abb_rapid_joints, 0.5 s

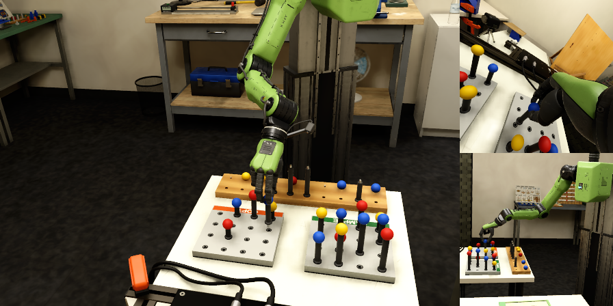R joints 6 33 85 -58 48, 524 -459 126, 11 -10 -99, 74 -66 15, 17, tips 17 32 124, 24 64 125, 5 63 125, -10 44 56. Torso joints 794. Camera 1395 -788 742, -85 23 -47, 28 96 -5
MoveAbsJ [6.4,32.5,85.2,-58.2,47.9], vmax, fine, tool0;
g_MoveTo 16.8;
Set_thumb [16.6,31.6,123.8];
Set_index [23.8,63.9,125.2];
Set_middle [5.4,63.0,125.2];
Set_ring [-10.1,43.7,55.9];
Set_torso [794.0];

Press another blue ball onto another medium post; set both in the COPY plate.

MoveAbsJ [6.3,31.2,80.2,-51.8,45.9], vmax, fine, tool0;
g_MoveTo 2.1;
Set_thumb [17.9,52.6,116.5];
Set_index [22.5,53.2,122.0];
Set_middle [5.4,51.1,120.8];
Set_ring [-10.0,43.3,55.3];
